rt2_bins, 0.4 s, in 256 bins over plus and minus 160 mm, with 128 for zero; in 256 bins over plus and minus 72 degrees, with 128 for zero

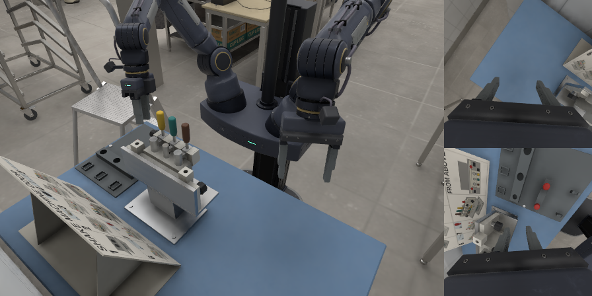R 494 -131 189, 23 21 -95, -88 -37 -29, 34. L 496 367 267, 29 17 -94, 50 -86 0, 80. Base. Camera 942 490 710, -60 -45 -66, -60 80 0

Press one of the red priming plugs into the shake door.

0 122 124 103 114 124 169 177 128 128 128 128 128 128 70 128 128 128
